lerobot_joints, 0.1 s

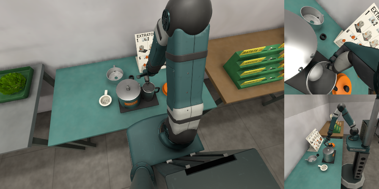R joints 1 26 136 -2 1, 438 13 133, -29 2 -96, 96 -3 -29, 0, tips 14 34 124, 18 46 124, 4 46 124. Torso joints 676. Base. Head -14 63. Camera 2 158 848, 44 -11 -89, -25 -97 0
{"j1.pos": 0.5, "j2.pos": 25.6, "j3.pos": 135.8, "j4.pos": -1.7, "j5.pos": 1.3, "grip.pos": 0, "thumb_x.pos": 14.2, "thumb_y.pos": 33.6, "thumb_z.pos": 123.6, "index_x.pos": 18.3, "index_y.pos": 46.2, "index_z.pos": 124.0, "middle_x.pos": 3.8, "middle_y.pos": 45.9, "middle_z.pos": 124.1, "t1.pos": 676.4, "forward.pos": 0.0, "left.pos": 0.0, "turn_left.pos": 0.0, "pan.pos": -14.2, "tilt.pos": 62.9}

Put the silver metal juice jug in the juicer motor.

{"j1.pos": 0.4, "j2.pos": 25.8, "j3.pos": 135.6, "j4.pos": -1.6, "j5.pos": 0.5, "grip.pos": 0, "thumb_x.pos": 15.7, "thumb_y.pos": 51.5, "thumb_z.pos": 117.0, "index_x.pos": 19.6, "index_y.pos": 34.0, "index_z.pos": 118.8, "middle_x.pos": 4.3, "middle_y.pos": 42.2, "middle_z.pos": 121.3, "t1.pos": 676.5, "forward.pos": 0.1, "left.pos": 0.0, "turn_left.pos": 0.0, "pan.pos": -14.2, "tilt.pos": 62.9}
